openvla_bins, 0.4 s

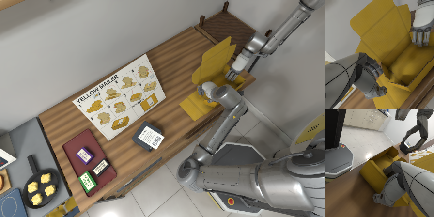R 445 -204 1057, -1 35 94, -64 72 -27, 32, tips 15 26 134, 25 74 135, 7 75 135, -12 76 132. L 240 -66 902, 3 40 92, 37 85 -38, 38, tips 14 -24 134, 25 -77 135, 7 -77 135, -11 -78 132. Base. Camera 916, -5 -43 -90

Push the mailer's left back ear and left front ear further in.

127 118 95 125 143 171 78 128 128 128 128 128 128 128 128 128 128 128 128 128 128 128 128 128 128 92 128 128 128 128 128 128 128 128 128 128 128 128 128 128 128
